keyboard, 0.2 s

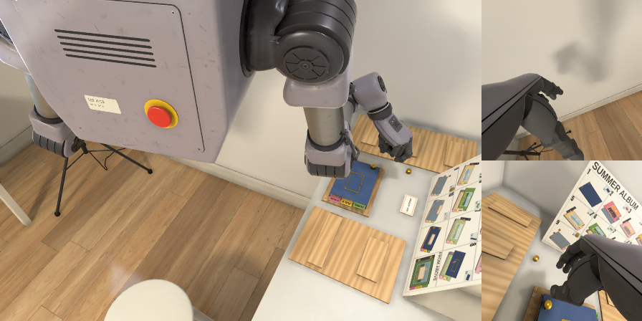R 405 783 749, 0 100 0, 77 0 -63, 31, tips 15 24 124, 23 70 125, 5 70 125, -11 40 66, -27 38 59. L -374 726 1042, 0 100 0, -29 0 -96, 96, tips 15 12 123, 26 -105 124, 5 -106 125, -16 -106 122, -40 -102 103. Base. Camera 1619, -4 73 69, 100 5 0

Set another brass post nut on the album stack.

R> d26 f1 s3 q14
